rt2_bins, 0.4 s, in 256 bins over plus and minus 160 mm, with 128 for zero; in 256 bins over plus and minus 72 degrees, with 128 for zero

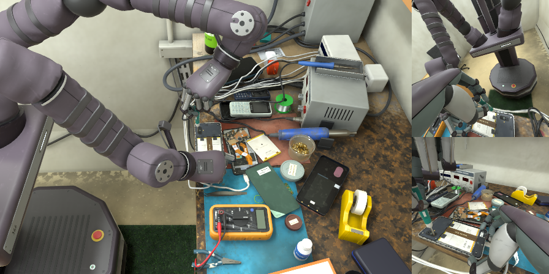R 637 15 795, 5 50 -87, 100 0 7, 41, tips 14 2 134, 15 81 135, 7 35 80, -9 32 70, -22 32 62. L 611 113 900, -9 4 -100, 80 59 -5, 3, tips 15 -33 139, 24 -49 140, 7 -54 141, -9 -29 61, -22 -33 54. Camera 605 -506 1549, 3 63 -78, 100 -4 1

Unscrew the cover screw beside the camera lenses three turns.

0 128 128 128 128 128 128 168 128 128 128 128 128 128 128 128 128 128 128 128 128 128 128 129 128 125 127 129 128 255 128 128 128 128 128 128 128 128 128 128 128 128 128 128 128
